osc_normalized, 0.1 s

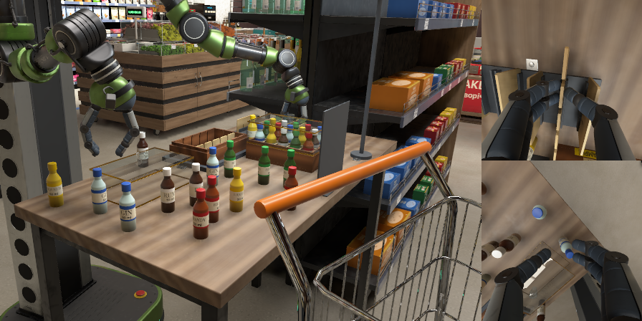R 422 -322 1004, -12 -10 -99, -76 -63 16, 32, tips 0 -25 146, 12 24 147, -12 24 147. L 598 520 890, -11 9 -99, 98 -18 -12, 3, tips 0 12 145, 12 -9 147, -12 -8 147. Base. Camera 1004 -1033 1283, -35 88 -32, 93 37 3

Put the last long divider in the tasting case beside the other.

[0.000, 0.000, 0.000, 0.000, 0.000, 0.000, 0.49, 0.000, 0.000, 0.000, 0.000, 0.000, 0.000, 0.000, 0.000, 0.000, 0.000, 0.000, 0.049, 0.000, 0.000, 0.000, 1.00, 0.000, 0.006, 0.000, 0.000, 0.009, 0.000, 0.000, -0.018, 0.001, 0.000, 0.000, 0.000]
